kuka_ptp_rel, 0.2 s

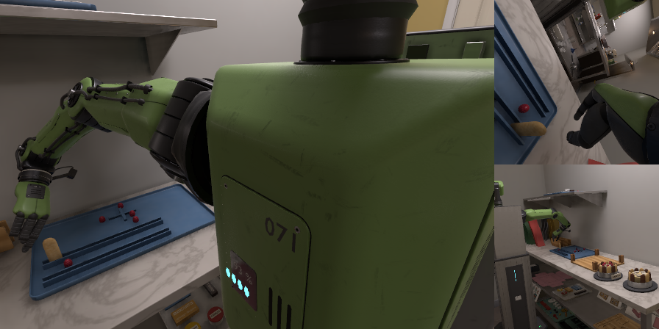R joints -55 97 46 85 6, 328 -609 936, 52 6 -85, -7 100 3, 14, tips 15 27 124, 15 67 125, 7 44 75, -10 40 66. Torso joints 698. Base. Camera 213 96 1323, -57 -72 -39, -78 63 -3

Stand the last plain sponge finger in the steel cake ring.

PTP_REL {A1 0.48, A2 -3.85, A3 -5.39, A4 3.09, A5 -1.81}
GRIP(13.8)
